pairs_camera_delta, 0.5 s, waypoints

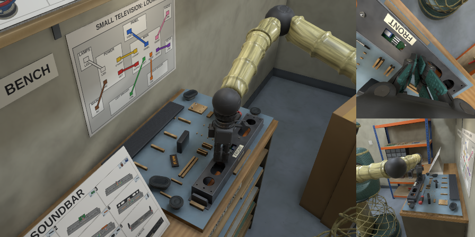R 149 130 1132, 1 78 62, -12 62 -78, 8. Base. Camera 897, -1 -78 -62

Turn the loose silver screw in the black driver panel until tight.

position x=+7 y=-6 z=+8 rotation rx=+0.9 ry=+46.7 rz=+37.1 grip=-8 | base forward=+0 left=+0 turn_left=+0.0
